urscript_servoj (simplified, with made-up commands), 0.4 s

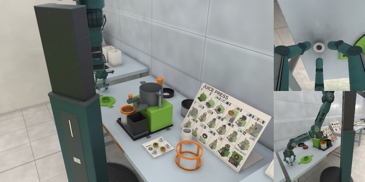R joints -40 24 52 -20 -40 -148, 467 290 35, 0 0 -100, -94 -33 0, 44, tips 0 -30 152, 26 15 153, -26 15 152. Torso joints 745. Base. Camera -831 -754 860, 77 44 -46, 48 -88 -2
servoj([-0.6945, 0.4185, 0.9133, -0.3576, -0.6959, -2.5865])
rq_move(179)
set_thumb([0.000, -0.030, 0.152])
set_index([0.026, 0.015, 0.153])
set_middle([-0.026, 0.015, 0.152])
set_torso([0.745])
set_base([0.000, 0.000, 0.0000])

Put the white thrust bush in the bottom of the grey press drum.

servoj([-0.6942, 0.4586, 0.7652, -0.4127, -0.5942, -2.5178])
set_base([0.000, 0.000, -0.0001])
